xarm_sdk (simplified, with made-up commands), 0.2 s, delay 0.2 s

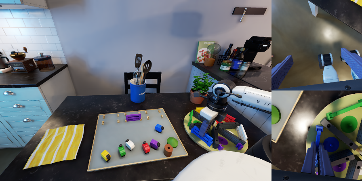R 183 -559 57, 0 0 -100, -18 -98 0, 6. L 396 194 200, 0 0 -100, 0 -100 0, 128. Base. Head -42 31. Camera 137 -60 527, 64 -57 -51, -67 -74 0
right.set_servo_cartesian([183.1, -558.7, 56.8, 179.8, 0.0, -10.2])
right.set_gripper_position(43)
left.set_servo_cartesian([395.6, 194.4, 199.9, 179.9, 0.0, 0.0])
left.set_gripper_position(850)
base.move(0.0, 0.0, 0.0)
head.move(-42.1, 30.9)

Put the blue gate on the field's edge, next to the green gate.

right.set_servo_cartesian([183.1, -558.8, 55.8, 180.0, 0.0, -10.3])
right.set_gripper_position(143)
left.set_servo_cartesian([395.9, 194.1, 200.2, 179.9, 0.0, 0.0])
